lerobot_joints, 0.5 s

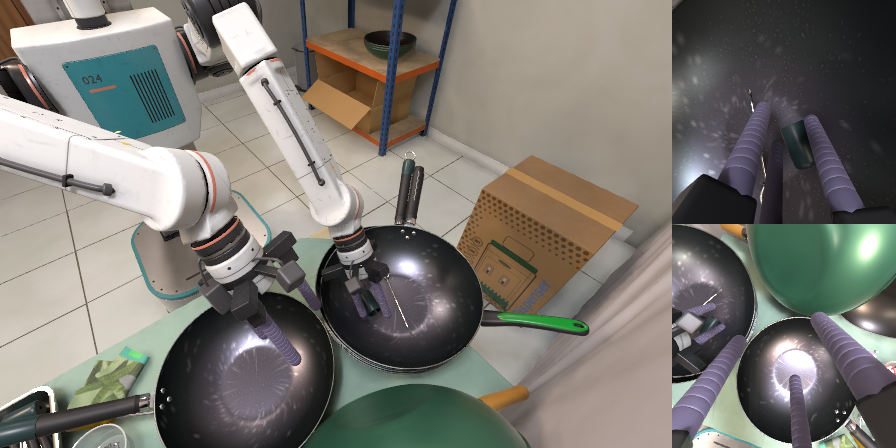R joints 119 8 50 68 101 54 -34, 818 12 240, 47 16 -87, 85 -35 40, 88. L joints 122 -12 -8 82 54 -10 114, 813 206 72, 55 1 -83, -40 -87 -28, 48. Torso joints 470. Camera 1013 -45 668, -55 40 -73, 61 80 -1
{"right_j1.pos": 119.0, "right_j2.pos": 7.8, "right_j3.pos": 49.7, "right_j4.pos": 67.9, "right_j5.pos": 100.9, "right_j6.pos": 53.8, "right_j7.pos": -33.9, "right_grip.pos": 76, "left_j1.pos": 121.7, "left_j2.pos": -11.6, "left_j3.pos": -7.8, "left_j4.pos": 82.4, "left_j5.pos": 54.0, "left_j6.pos": -10.1, "left_j7.pos": 114.2, "left_grip.pos": 41, "t1.pos": 470.2}

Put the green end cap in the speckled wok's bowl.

{"right_j1.pos": 119.2, "right_j2.pos": 7.9, "right_j3.pos": 49.7, "right_j4.pos": 68.3, "right_j5.pos": 100.8, "right_j6.pos": 53.7, "right_j7.pos": -33.6, "right_grip.pos": 76, "left_j1.pos": 123.0, "left_j2.pos": -11.7, "left_j3.pos": -7.6, "left_j4.pos": 83.5, "left_j5.pos": 54.1, "left_j6.pos": -10.2, "left_j7.pos": 114.1, "left_grip.pos": 41, "t1.pos": 470.2}
